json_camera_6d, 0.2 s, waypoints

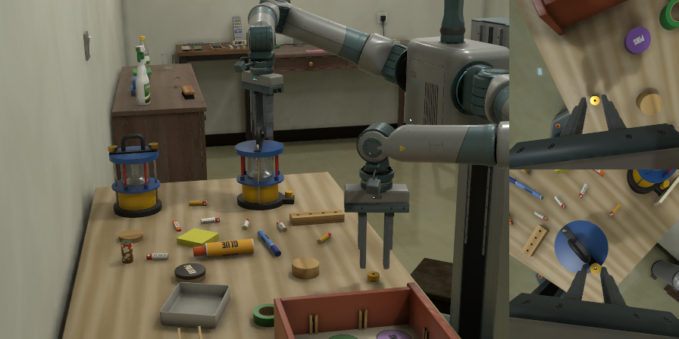R 24 -105 2033, 3 95 30, -61 -22 76, 32. L 251 193 1523, 3 95 30, -100 0 9, 36. Base. Camera 688, -3 -96 -30
{"right": {"position": [0.024, -0.105, 2.033], "rotation": [-0.793, 0.201, -0.575, -0.609, -0.220, 0.762], "gripper": 0.032}, "left": {"position": [0.251, 0.193, 1.523], "rotation": [-0.085, 0.300, -0.950, -0.996, -0.001, 0.089], "gripper": 0.036}, "base": [0.000, 0.000, 0.000]}

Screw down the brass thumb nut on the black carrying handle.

{"right": {"position": [0.020, -0.106, 2.037], "rotation": [-0.300, 0.292, -0.908, -0.954, -0.066, 0.294], "gripper": 0.039}, "left": {"position": [0.251, 0.193, 1.523], "rotation": [-0.085, 0.300, -0.950, -0.996, 0.000, 0.089], "gripper": 0.036}, "base": [0.000, 0.000, 0.000]}
